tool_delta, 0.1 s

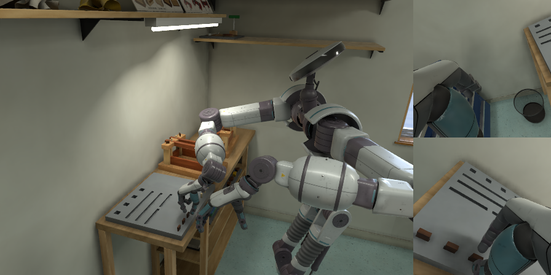R -66 857 1235, 1 100 0, -91 0 42, 5, tips 21 40 153, 24 76 155, 9 54 93. L 69 654 862, 0 100 0, 100 0 2, 119, tips 22 14 152, 30 -130 154, 6 -130 154. Base. Camera 920, 1 37 93, 100 -2 0

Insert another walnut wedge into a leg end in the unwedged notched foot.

R499500511499501501495t500503500i501494500m500500500 L501500499 B500500500
